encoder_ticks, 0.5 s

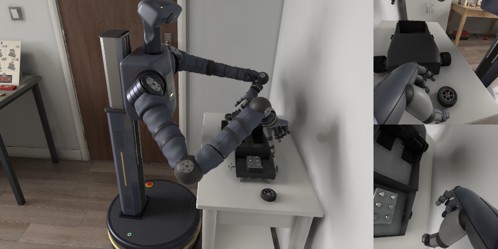R joints 48 43 -32 108 67 -79 -32, 565 -194 157, 32 -12 -94, 38 93 1, 45, tips 15 6 124, 15 88 125, 6 44 74, -10 40 66, -22 39 59. L joints 54 52 -57 70 120 -104 -51, 429 305 64, -66 -9 -75, -13 99 0, 45, tips 15 -6 124, 15 -88 125, 6 -43 74, -10 -40 66, -21 -39 59. Torso joints 569. Base. Camera 365 -1153 758, -13 86 -49, 99 15 0
2589,2538,1679,3276,2805,1152,1688,45,15,6,124,15,88,125,6,44,74,-10,40,66,-22,39,59,2658,2643,1399,2849,3410,862,1469,45,15,-6,124,15,-88,125,6,-43,74,-10,-40,66,-21,-39,59,569,0,0,2048

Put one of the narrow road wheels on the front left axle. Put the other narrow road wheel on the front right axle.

2268,2749,1845,3362,2935,1481,1260,45,15,6,124,15,88,125,6,43,74,-10,40,66,-21,39,59,2659,2643,1399,2850,3409,862,1469,44,15,-6,124,16,-88,125,6,-43,74,-10,-40,66,-21,-39,59,569,0,0,2048
